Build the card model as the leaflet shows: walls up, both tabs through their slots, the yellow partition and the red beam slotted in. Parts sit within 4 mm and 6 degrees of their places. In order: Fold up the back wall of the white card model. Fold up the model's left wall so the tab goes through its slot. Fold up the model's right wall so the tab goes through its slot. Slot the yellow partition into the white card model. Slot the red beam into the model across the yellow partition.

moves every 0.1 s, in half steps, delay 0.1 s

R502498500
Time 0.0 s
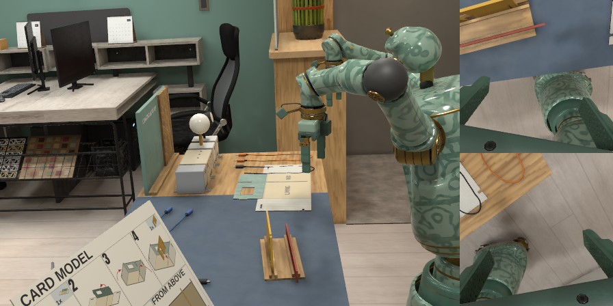C518 R590631798500600499546500589110e656601786 L544628619499600500545500589110e575560554

B501497504
L502498500 B505489514
R500500500 B511479528
B516470540
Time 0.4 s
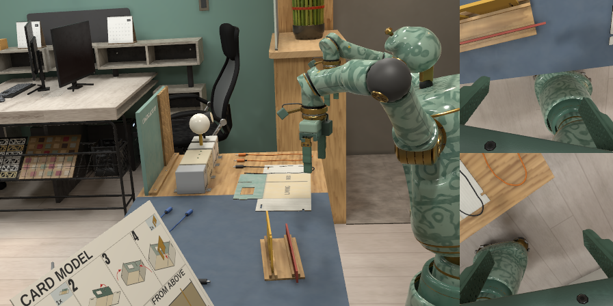C518 R586630799500600500543500590110e654601788 L545628618499600500542500591110e576560555

B520464549
L500500500 B523459555
B525457558
B524458558
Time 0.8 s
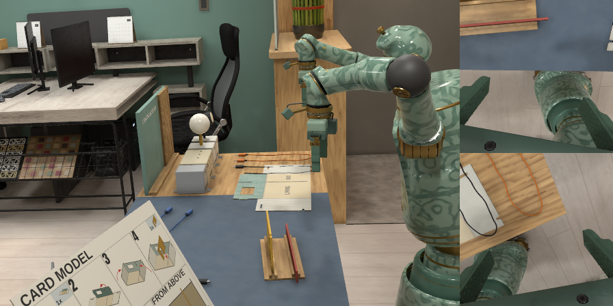C518 R561630805500600500529500596110e632601803 L549629620499600500528500596110e588560561

B522461554
B518466545
B514474534
B509484522
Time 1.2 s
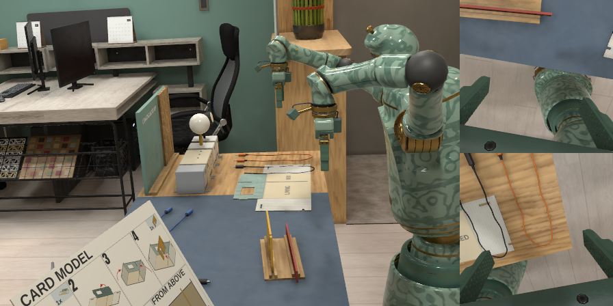C518 R536631806501600499514500599110e605601816 L552629622499600500513500599110e601560569

hold
hold
hold
hold
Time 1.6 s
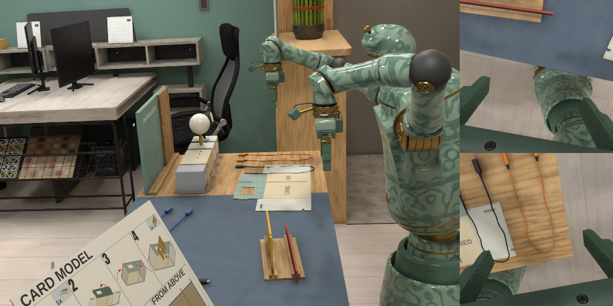C518 R532630805501600500511500599110e598601818 L553629621499600500511500599110e604560572

R499502502
hold
hold
E497501
E480504
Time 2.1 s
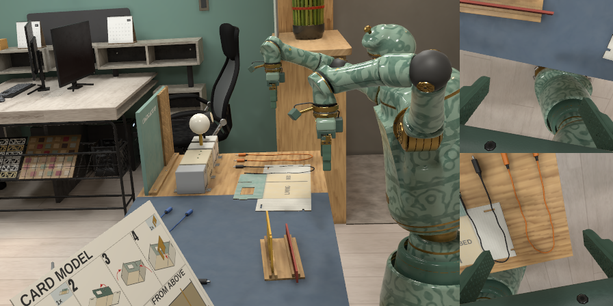C518 R532631806501600500511500599110e598601818 L553629622499600500511500599110e604560572

E450509
E416515
E387521
E372524
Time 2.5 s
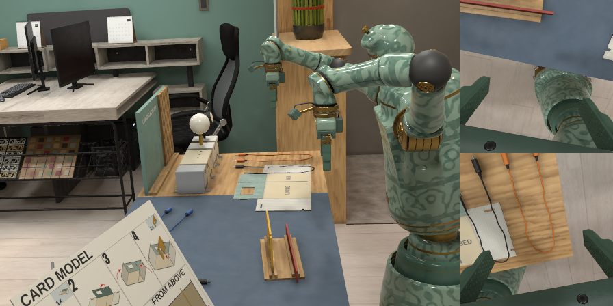C518 R532631806501600500511500599110e598601818 L553629622499600500511500599110e604560572

E371524
E387521
E417515
hold
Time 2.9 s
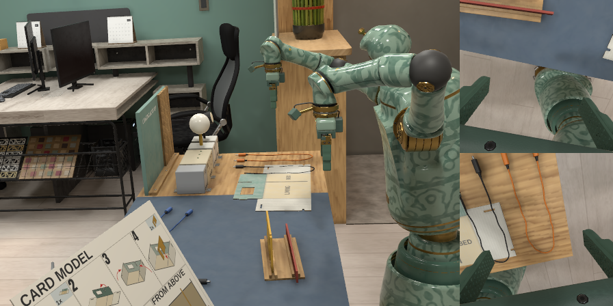C518 R532631806501600500511500599110e598601818 L553629622499600500511500599110e604560572

hold
hold
hold
hold
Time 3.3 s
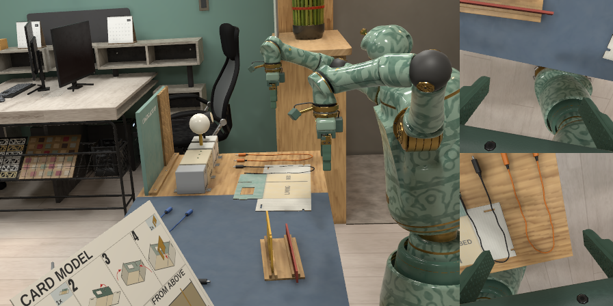C518 R532631806501600500511500599110e598601818 L553629622499600500511500599110e604560572

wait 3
L500498497501498502500
L499498491504494502500
L497498485508488501500
L495498479512484504500
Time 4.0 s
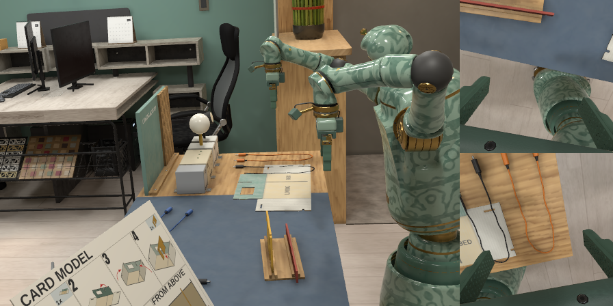C518 R532631806501600499511500599110e598601818 L552628621499600501509499600110e605561571

L494500475515482504500
L495504472519478503500
L493508473521476502500e525564456
L491514477526476502500e519578455
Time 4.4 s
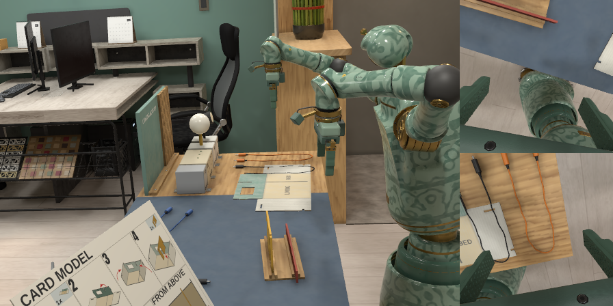C518 R532631806501600499511500599110e598601818 L551629616495599513495487599110e610570563

L490520485529478499500e512586458
L488524496529482497500e500594461
L485530510531486495500e485604469
L481534528531490493500e472602478
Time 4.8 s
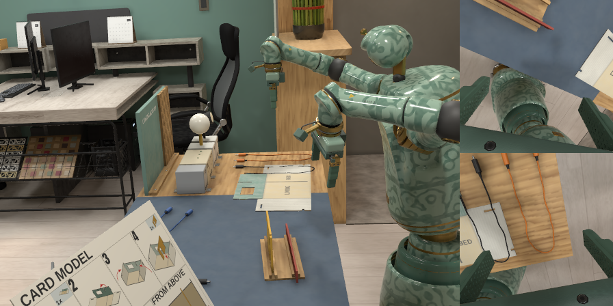C518 R532630806501600499511500599110e598601818 L549633612492594533478466592110e613589554

L480534548529496489500e450604488
L480532565525502490500e433598503
L480528583520510491500e417584517
L482522596515516490500e403566532
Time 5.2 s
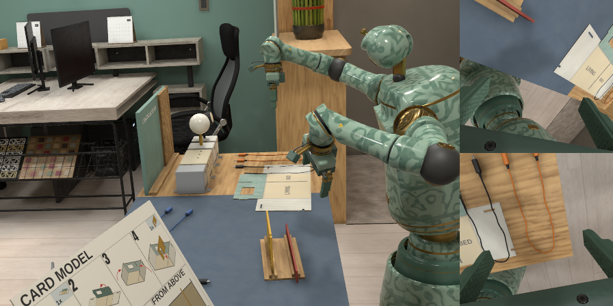C518 R532631806501600500511500599110e598601818 L544640622497585553472449581110e602611551

L486514605506520491500e392544544
L494510607498522494500e391522554
L500506605492524499500e393502563
L506504599486526500500e399482568
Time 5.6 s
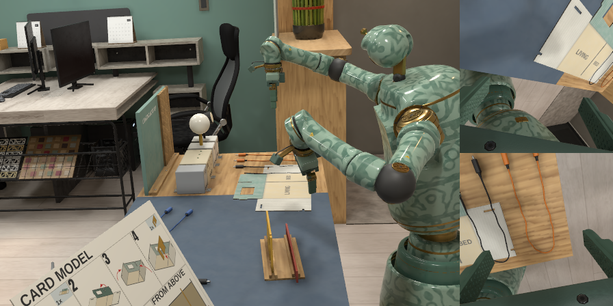C518 R532631806501600500511500599110e598601818 L541645644511582557480446582110e579622561

L510504588478524503500e408464574
L511506575474522508500e422450574
L509508562472518512500e435440575
L506508547469514515500e449436570
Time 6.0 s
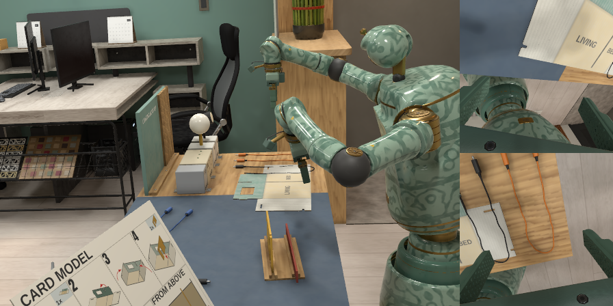C518 R532631806501600500511500599110e598601818 L542646664518590540497459591110e559615577

L504506534470512516500e462432568
L500506524471510518500e472440561
L498506514474506516500e481444557
L496504508478504513500e489452544
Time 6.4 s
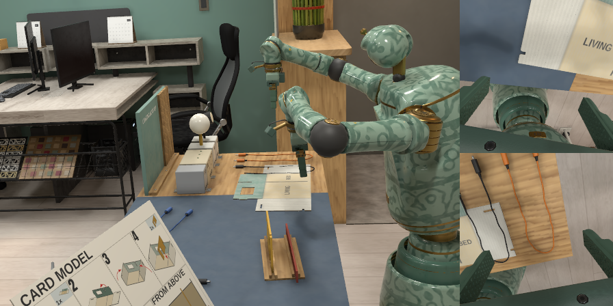C518 R532631806501600500511500599110e598601818 L543648672510598517510482598110e550601592

L495502503482502513500e495458535
L496500501485502510500
L496498501492502506500
hold
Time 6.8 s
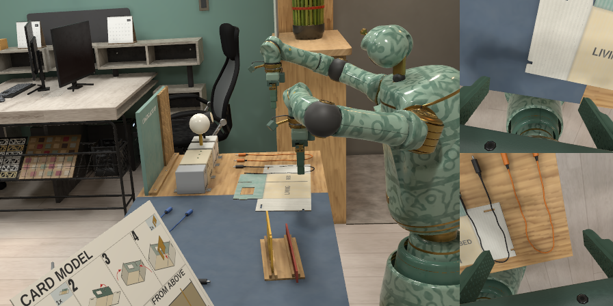C518 R532631806501600500511500599110e598601818 L542649674501600502513498599110e548591601

hold
L502500499
hold
L503500500500500500486
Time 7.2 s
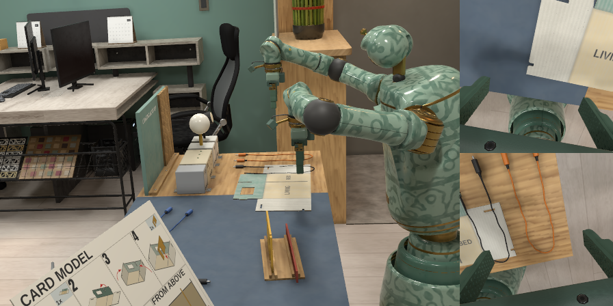C518 R532631806501600500511500599110e598601818 L541649674501600501513499599110e548591601

R497506485500488500500 L504506517
R492518464500472500500e492496496 L508516539498500501463
R484534435500450500500e481504491 L511532571
R477546411500430500500 L516544599501500502470
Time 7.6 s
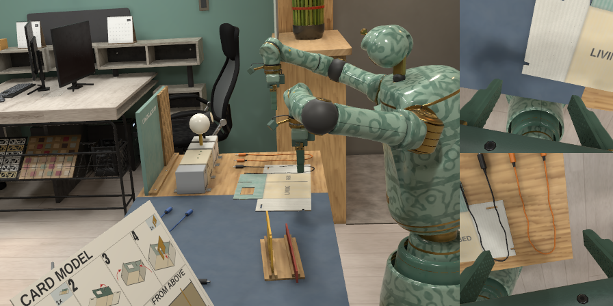C518 R531633802501600500501500600110e597601818 L542651678501600500513500599069e546591606

R471554396500418500500 L519552614
R471556389500416500500 L521554620503500500472
R472556387500414500500 L521554620
R471556389499412498500 L520552616501500502488
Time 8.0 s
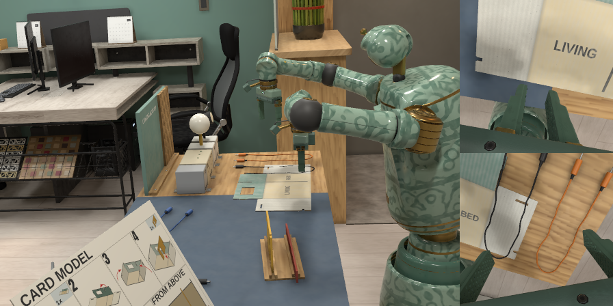C518 R525646777501600500440501580110e584606810 L546663704500600500513500599012e542598636

R470556391499414498500 L517542593
R473554395500420500500 L511528568
R479542414498436501500 L506514537
R485528440498454501500
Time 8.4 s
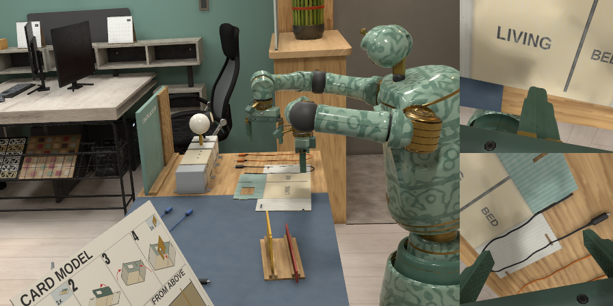C518 R519656757502600501407502536110e574609801 L549671721500600499513501599000e544603651

R491516467498474501500 L501500502
hold
R500500500500498500500
R501498502
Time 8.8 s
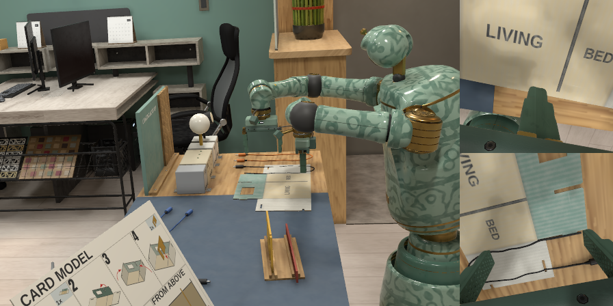C518 R517661748502600500401502514110e570611796 L549672723500600500513500599000e544604652

hold
hold
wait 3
R503496500
hold
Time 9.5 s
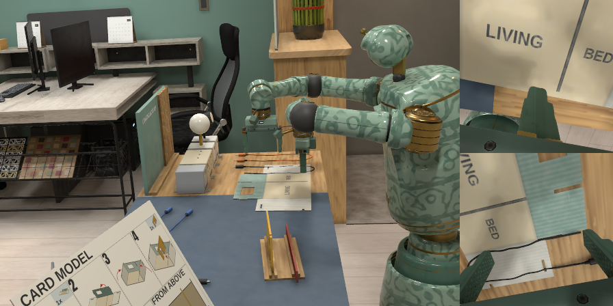C518 R517661748502600500401502514110e570611796 L549672723500600500513500599000e544604652

R500498500
hold
L500506500
L498524504
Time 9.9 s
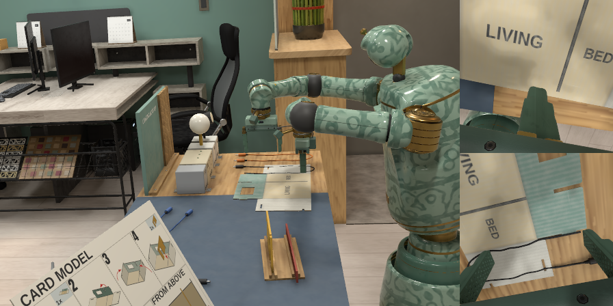C518 R517660749502600500401502514110e570610796 L549672723500600500513500599000e544604652

L496540505501498502500e498536504
L496546505
L498540504
L500530503
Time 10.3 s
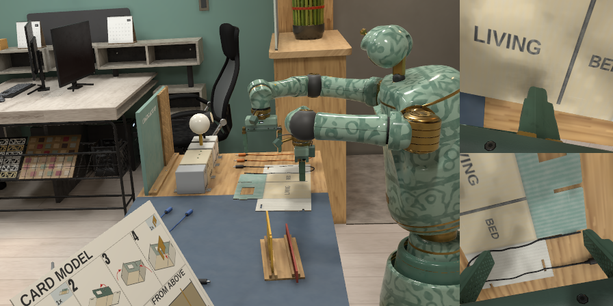C518 R517661748502600500401502514110e570610796 L548680724499600501512499599000e544610653

L500520500
L500510500
L501502494
L498502477
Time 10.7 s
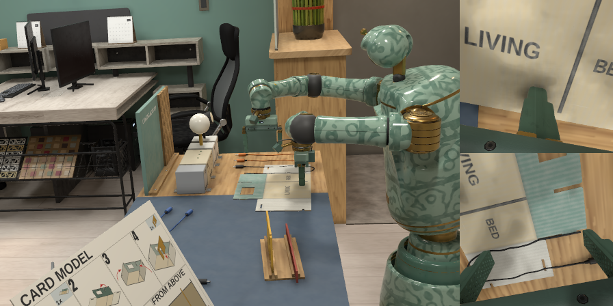C518 R517660748502600500401502514110e570610796 L548684724499600501512499599000e544613654

L496502459
L493502449
L491502445
L491502442
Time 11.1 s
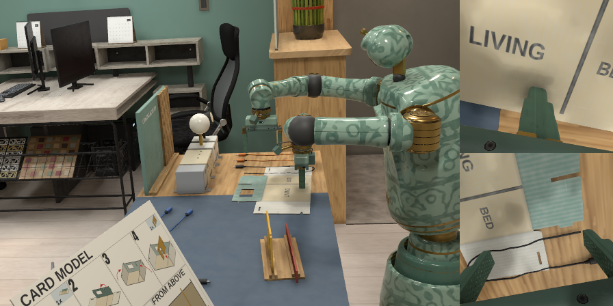C518 R517660749502600500401502514110e570610796 L547684716499600501512499599000e542612647

L491502442
L493502444
L494502446
L494502446
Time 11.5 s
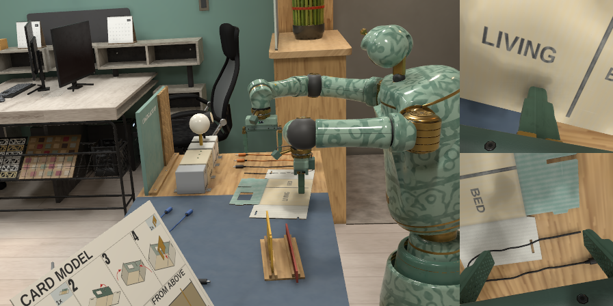C518 R517660749502600500401502514110e570610796 L545684704499600501512499599000e540611635

L492502447
L493502451
L494502460500500500500
L497502478
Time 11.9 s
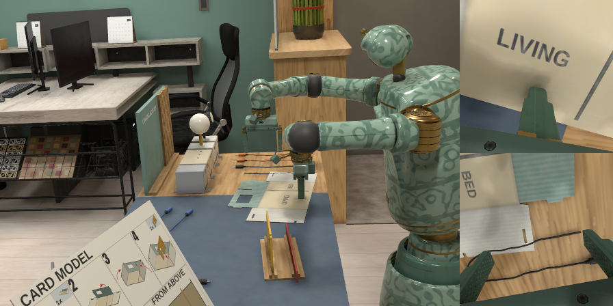C518 R517660749502600500401502514110e570610796 L543684694499600501512499599000e540610624

R497502492 L499496496
R487510475 L502478506
R476520451499500498500 L503460515502500499500
R462528429498500497500 L504456524507500500500
